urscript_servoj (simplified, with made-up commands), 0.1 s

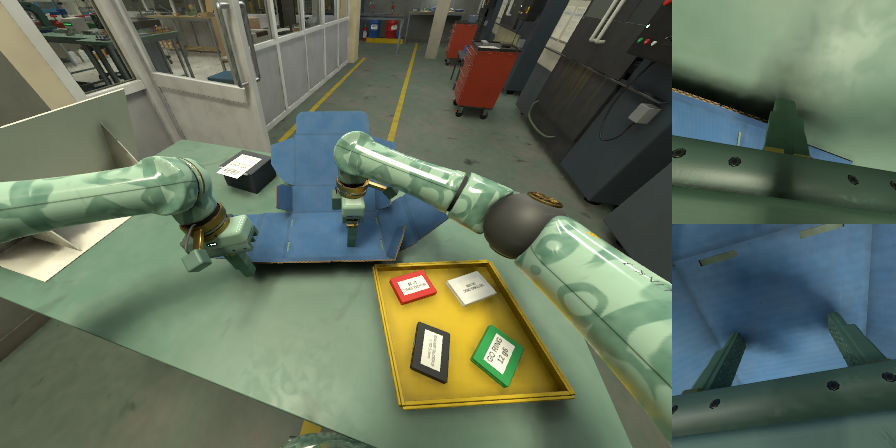R joints 87 8 -78 67 111 -115 3, 578 -36 15, 0 0 -100, -100 -2 0, 90. L joints 100 54 -95 119 121 -87 91, 432 178 47, -5 -24 -97, -3 97 -24, 0. Torso joints 255. Base. Head 0 46. Camera 182 0 440, 69 0 -72, 0 -100 0
right: servoj([1.5254, 0.1482, -1.3582, 1.1661, 1.9426, -2.0052, 0.0527])
right: rq_move(47)
left: servoj([1.7519, 0.9434, -1.6663, 2.0822, 2.1084, -1.5252, 1.5840])
left: rq_move(255)
set_torso([0.255])
set_base([0.000, 0.000, 0.0000])
set_head([-0.0007, 0.8033])

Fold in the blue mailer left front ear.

right: servoj([1.5159, 0.1453, -1.3592, 1.1565, 1.9305, -1.9953, 0.0428])
right: rq_move(46)
left: servoj([1.7516, 0.9195, -1.6460, 1.9784, 2.1570, -1.5402, 1.5061])
left: rq_move(254)
set_base([0.000, 0.000, 0.0001])
set_head([0.0014, 0.8029])
